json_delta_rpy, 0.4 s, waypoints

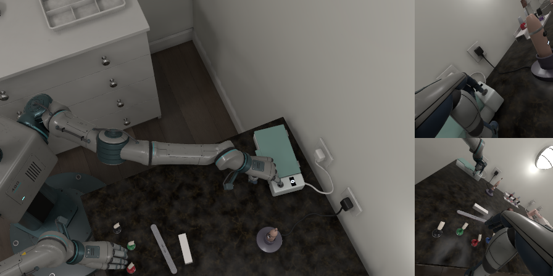R 458 -90 134, 0 0 -100, 88 47 0, 93, tips 15 -10 122, 21 103 119, 4 105 123, -13 105 119, -28 102 98. L 808 350 65, 25 8 -97, -92 -31 -26, 43, tips 15 -5 121, 16 -90 122, 7 -36 86, -8 -31 78, -18 -32 70. Camera 817 -178 1571, -16 36 -92, 90 43 1

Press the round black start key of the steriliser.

{"right": {"position": {"x": -0.1, "y": -0.1, "z": 0.0}, "thumb": {"thumb_x": 0.0, "thumb_y": 0.1, "thumb_z": 0.0}}, "left": {"position": {"x": 1.0, "y": -2.0, "z": -4.7}, "rotation": {"roll": 0.0, "pitch": 0.0, "yaw": -0.5}, "thumb": {"thumb_x": 0.0, "thumb_y": 0.2, "thumb_z": 0.0}, "index": {"index_x": -0.9, "index_y": 0.0, "index_z": 0.2}, "middle": {"middle_x": 0.0, "middle_y": 0.3, "middle_z": -0.7}, "ring": {"ring_x": 0.0, "ring_y": 0.2, "ring_z": -1.0}, "little": {"little_x": 0.2, "little_y": -0.1, "little_z": 0.3}}}
